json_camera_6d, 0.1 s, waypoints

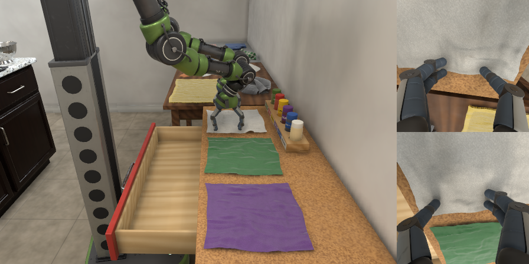R 125 -23 1216, 10 89 45, 99 -8 -8, 83, tips 0 -52 145, 12 48 147, -12 47 147. L 142 -114 1392, 11 89 44, -99 9 8, 62, tips 0 41 146, 12 -38 147, -12 -38 147. Base. Camera 1369, -2 -89 -45
{"right": {"position": [0.125, -0.023, 1.216], "rotation": [0.038, -0.451, 0.892, 0.994, -0.075, -0.080], "gripper": 0.083, "thumb": [0.000, -0.052, 0.145], "index": [0.012, 0.048, 0.147], "middle": [-0.012, 0.047, 0.147]}, "left": {"position": [0.142, -0.114, 1.392], "rotation": [-0.037, 0.445, -0.895, -0.993, 0.085, 0.083], "gripper": 0.062, "thumb": [0.000, 0.041, 0.146], "index": [0.012, -0.038, 0.147], "middle": [-0.012, -0.038, 0.147]}, "base": [0.000, 0.000, 0.000]}

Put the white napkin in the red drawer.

{"right": {"position": [0.131, -0.027, 1.213], "rotation": [0.038, -0.451, 0.892, 0.993, -0.080, -0.083], "gripper": 0.086, "thumb": [0.000, -0.056, 0.145], "index": [0.012, 0.048, 0.147], "middle": [-0.012, 0.048, 0.147]}, "left": {"position": [0.143, -0.117, 1.390], "rotation": [-0.037, 0.445, -0.895, -0.993, 0.088, 0.084], "gripper": 0.064, "thumb": [0.000, 0.043, 0.146], "index": [0.012, -0.038, 0.146], "middle": [-0.012, -0.038, 0.146]}, "base": [0.001, 0.000, 0.000]}
